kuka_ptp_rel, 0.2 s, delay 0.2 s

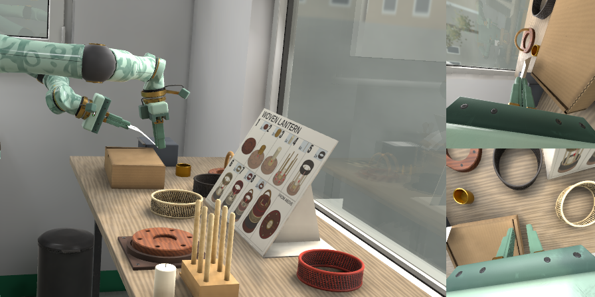R joints 95 24 -96 80 110 -94 87, 576 -125 139, 18 -2 -98, -2 -100 1, 25. L joints 73 33 -99 122 26 -107 41, 521 99 147, 94 -2 -34, -34 1 -94, 0. Torso joints 361. Base. Camera 108 -1940 535, 33 92 -21, 94 -32 8

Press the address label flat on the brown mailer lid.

R: PTP_REL {A1 0.26, A2 -3.88, A3 -0.22, A4 -2.61, A5 0.49, A6 -0.37, A7 2.28}
L: PTP_REL {A1 -2.23, A2 -5.25, A3 0.97, A4 -1.88, A5 1.21, A6 -4.62, A7 0.92}
L: GRIP(0.0)
